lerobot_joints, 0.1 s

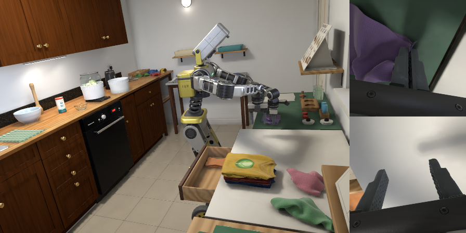R joints 86 55 -100 114 82 -78 -25, 398 -225 897, 1 0 -100, 99 -10 1, 60. L joints 67 -16 -79 38 57 -91 48, 498 -58 825, 1 17 -99, -10 -98 -17, 2. Torso joints 426. Base. Camera 365 -1817 1501, -28 91 -31, 96 25 -14
{"right_j1.pos": 86.5, "right_j2.pos": 55.5, "right_j3.pos": -100.4, "right_j4.pos": 113.6, "right_j5.pos": 82.5, "right_j6.pos": -78.5, "right_j7.pos": -25.2, "right_grip.pos": 54, "left_j1.pos": 67.3, "left_j2.pos": -15.6, "left_j3.pos": -79.0, "left_j4.pos": 38.1, "left_j5.pos": 56.7, "left_j6.pos": -90.6, "left_j7.pos": 47.9, "left_grip.pos": 2, "t1.pos": 426.2, "forward.pos": 0.0, "left.pos": 0.0, "turn_left.pos": 0.0}

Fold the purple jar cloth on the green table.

{"right_j1.pos": 86.5, "right_j2.pos": 55.5, "right_j3.pos": -100.4, "right_j4.pos": 113.6, "right_j5.pos": 82.5, "right_j6.pos": -78.5, "right_j7.pos": -25.2, "right_grip.pos": 54, "left_j1.pos": 67.2, "left_j2.pos": -15.5, "left_j3.pos": -78.3, "left_j4.pos": 37.8, "left_j5.pos": 57.2, "left_j6.pos": -89.6, "left_j7.pos": 46.8, "left_grip.pos": 0, "t1.pos": 426.2, "forward.pos": 0.0, "left.pos": 0.0, "turn_left.pos": 0.0}
